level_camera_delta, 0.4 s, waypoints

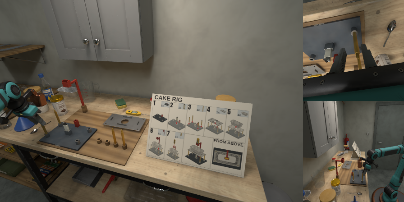R -609 482 672, 8 94 32, -97 0 25, 36. Base. Camera 611, -2 49 87, 100 5 0

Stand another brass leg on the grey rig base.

R651489427500518500500 B500500500
